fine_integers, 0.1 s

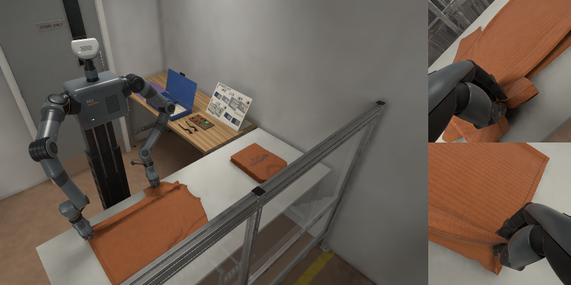R 398 -323 847, -35 18 -92, 94 -1 -35, 0, tips 18 47 120, 25 58 125, 6 55 124, -13 51 121. L 324 116 856, -1 0 -100, -99 14 1, 0, tips 17 -45 120, 25 -60 124, 6 -59 123, -13 -57 120. Base. Camera 1533 -473 2195, -58 54 -60, 67 74 2
39830,-32336,84671,-19895,-19046,1784,0,1774,4736,11976,2450,5838,12526,560,5542,12413,-1289,5066,12097,32372,11640,85577,20589,-23683,-131,0,1652,-4548,12040,2471,-6021,12390,560,-5925,12338,-1343,-5653,12048,0,0,0

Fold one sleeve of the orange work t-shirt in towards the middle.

39831,-32339,84656,-19896,-19040,1792,0,2097,6894,10798,2249,3623,11516,560,4554,11916,-1298,5064,12100,33118,11540,87019,20644,-23646,-143,0,2084,-6881,10780,2374,-4288,11706,560,-5277,12090,-1359,-5728,12049,-6,0,0
